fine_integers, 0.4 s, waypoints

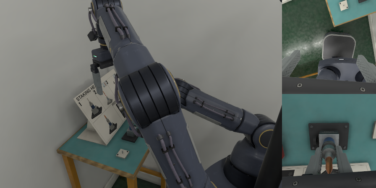R 628 -34 100, 0 0 -100, -48 88 0, 25. L 410 177 464, 0 0 -100, 0 -100 0, 110. Base. Camera -82 493 736, 67 -57 -47, -67 -74 -5
62818,-3351,9969,-7842,30412,39,2504,41003,17676,46414,31410,-1,-35,11000,0,0,0

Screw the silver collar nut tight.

62817,-3341,9974,-12434,28876,30,3604,40984,17688,46411,31416,-1,-17,11000,-20,-3,0
